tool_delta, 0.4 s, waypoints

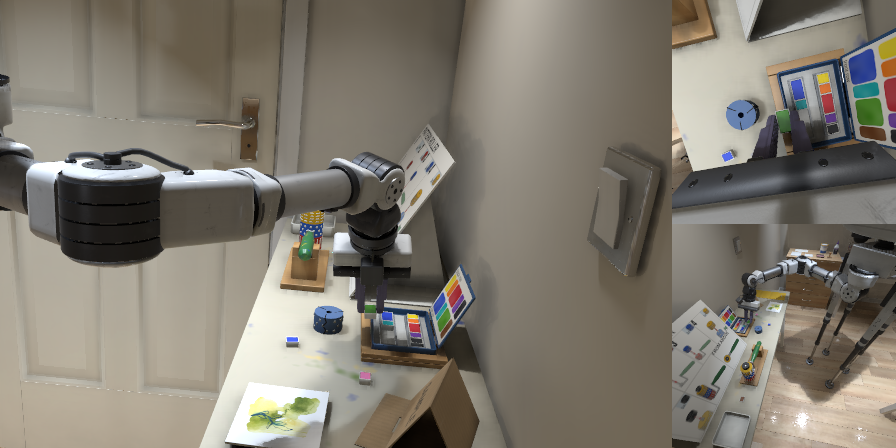R 88 405 875, 9 94 32, 100 -8 -5, 18. Base. Camera 464, 3 31 95, 100 -9 0

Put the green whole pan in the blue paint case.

R484533510498500497482 B500500500
